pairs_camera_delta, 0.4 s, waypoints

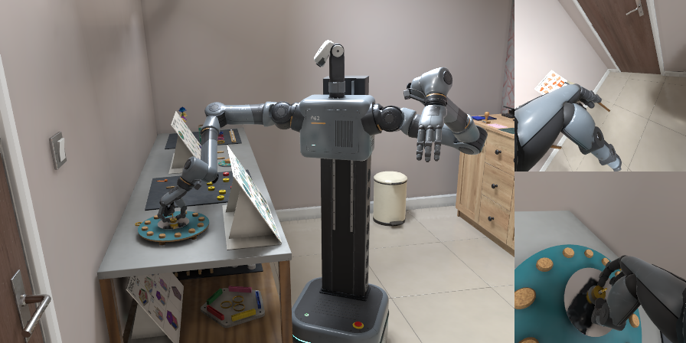R -322 188 1773, 5 95 30, -97 12 -22, 10, tips 16 27 107, 25 64 109, 6 45 63, -14 42 57. L 502 -61 1385, 5 95 30, 39 -30 87, 96, tips 17 13 122, 29 -106 123, 6 -107 125, -18 -107 121. Base. Camera 736, -5 -95 -30

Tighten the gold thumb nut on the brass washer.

R: position x=+0 y=+0 z=+0 rotation rx=+1.1 ry=+8.7 rz=+2.8 grip=+2 thumb thumb_x=+0 thumb_y=-2 thumb_z=+0 index index_x=+0 index_y=+3 index_z=+0 middle middle_x=+0 middle_y=-1 middle_z=+0 ring ring_x=+0 ring_y=-1 ring_z=+1 | L: position x=+0 y=+1 z=+0 | base forward=+0 left=+0 turn_left=+0.0
